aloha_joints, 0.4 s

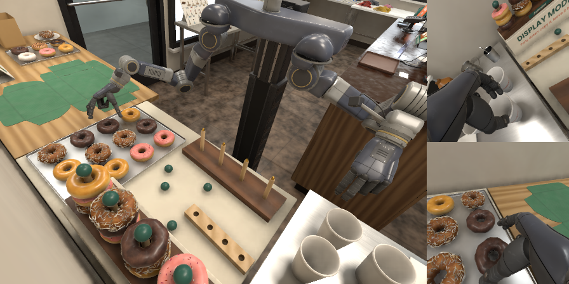R joints 69 32 -47 95 34 -70 35, 538 -392 75, 31 40 -86, 78 -63 0, 96, tips 15 -12 123, 23 106 124, 6 106 125, -10 40 66, -21 39 59. L joints 98 76 -53 100 84 -91 -5, 375 485 258, 0 0 -100, -100 0 0, 39, tips 15 -20 125, 24 -74 125, 6 -74 125, -10 -40 66, -21 -39 59. Torso joints 582. Base. Camera 868 415 689, -60 -42 -68, -64 76 9
[1.714, 1.333, -0.932, 1.739, 1.473, -1.582, -0.091, 0.41, 0.015, -0.020, 0.125, 0.024, -0.074, 0.125, 0.006, -0.074, 0.125, -0.010, -0.040, 0.066, -0.021, -0.039, 0.059, 1.210, 0.562, -0.826, 1.659, 0.586, -1.221, 0.604, 1.00, 0.015, -0.012, 0.123, 0.023, 0.106, 0.124, 0.006, 0.106, 0.125, -0.010, 0.040, 0.066, -0.021, 0.039, 0.059, 0.582, 0.000, 0.000, 0.000]

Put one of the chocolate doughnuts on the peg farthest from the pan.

[1.714, 1.333, -0.932, 1.739, 1.473, -1.582, -0.091, 0.41, 0.015, -0.020, 0.125, 0.024, -0.074, 0.125, 0.006, -0.074, 0.125, -0.010, -0.040, 0.066, -0.022, -0.039, 0.059, 1.212, 0.504, -0.841, 1.608, 0.560, -1.144, 0.548, 1.00, 0.015, -0.012, 0.123, 0.023, 0.106, 0.124, 0.005, 0.106, 0.125, -0.010, 0.040, 0.066, -0.021, 0.039, 0.059, 0.582, 0.000, 0.000, 0.000]
